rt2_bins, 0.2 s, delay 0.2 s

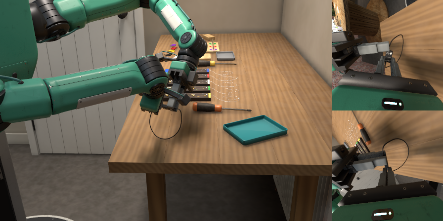R 473 335 113, -45 57 -69, 18 -70 -69, 3. L 507 360 108, 17 -69 -71, -19 68 -71, 17. Camera 1163 -373 541, -62 67 -41, 74 67 -4

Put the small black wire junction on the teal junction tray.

0 128 128 128 128 128 127 214 128 128 128 128 128 128 255
